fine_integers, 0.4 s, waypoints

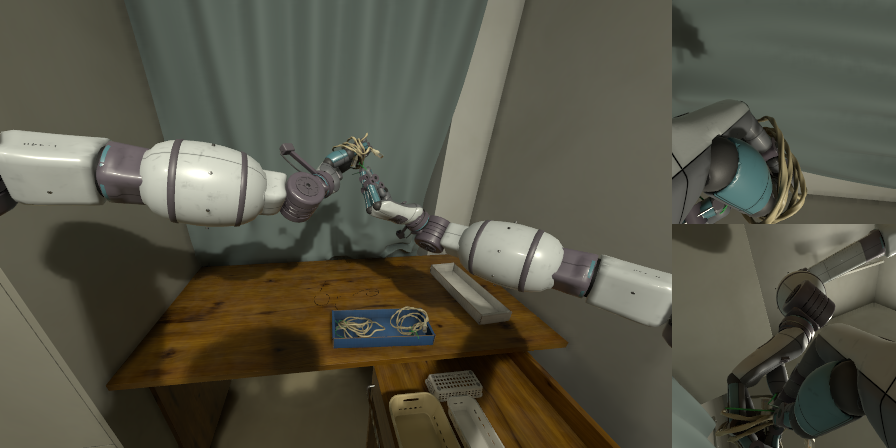R 782 -82 660, 48 43 77, -69 72 3, 0, tips 20 52 153, 25 65 155, 9 56 78. L 816 -72 731, 31 -80 52, -93 -15 33, 0, tips 16 -59 150, 30 -59 153, 4 -66 155. Base. Head 0 23. Camera 178 0 770, 92 0 -39, 0 -100 0
78192,-8190,65968,-2377,6766,7460,0,2015,5198,15346,2512,6481,15515,877,5592,7840,81582,-7222,73091,10333,-4434,13968,0,1649,-5912,14954,3013,-5906,15306,448,-6566,15477,0,0,0,17,3993

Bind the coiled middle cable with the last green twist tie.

77405,-8371,68035,-2883,5430,2722,0,2537,8306,14015,3102,3408,14024,880,5595,7832,81176,-7344,75160,10244,-4108,13303,0,2448,-7856,14069,2862,-4312,14536,646,-5449,14898,-2,12,2,17,4001
